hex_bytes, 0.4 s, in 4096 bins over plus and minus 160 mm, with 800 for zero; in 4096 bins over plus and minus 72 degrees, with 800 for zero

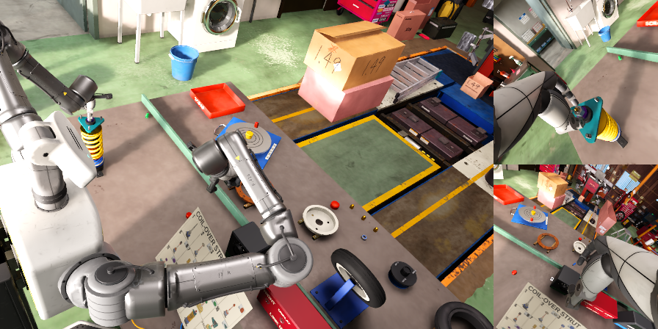R 112 895 831, -6 100 7, 79 0 62, 30, tips 14 19 122, 16 82 123, 7 47 80, -11 43 71. L -431 1060 1273, 0 100 0, 36 0 -93, 16, tips 15 -28 134, 16 -73 136, 7 -47 80, -11 -43 71. Base. Camera 2171, 15 68 72, 98 -21 0

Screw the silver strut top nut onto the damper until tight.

800800800800800800B528008008008008008008008008008008008008097F5800800800800D8D800800800800800800800800800800800800800800800
